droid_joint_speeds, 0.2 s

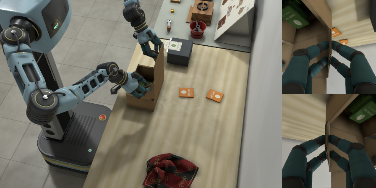R joints 78 53 -104 120 35 -47 -30, 501 -107 171, 57 31 -76, -49 87 -1, 0, tips 18 -9 130, 19 4 130, -19 6 130, -19 -7 130. L joints 77 52 -102 119 36 -48 -32, 504 101 171, 56 -32 -76, 50 87 1, 0, tips 19 7 131, 19 -5 130, -19 -7 131, -19 6 130. Torso joints 772. Base. Camera 745 -933 1311, -18 57 -80, 97 26 -4

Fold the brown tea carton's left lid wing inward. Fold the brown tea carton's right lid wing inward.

[-0.35, -0.30, 0.11, 0.15, -0.80, -0.85, 0.99, 1.00, 0.000, 0.000, 0.000, 0.000, 0.000, 0.000, 0.000, 0.000, 0.000, 0.000, 0.000, 0.000, -0.25, -0.29, 0.01, 0.15, -0.80, -0.77, 1.03, 1.00, 0.000, 0.000, 0.000, 0.000, 0.000, 0.000, 0.000, 0.000, 0.000, 0.000, 0.000, 0.000, -0.001, 0.000, 0.000, 0.00]
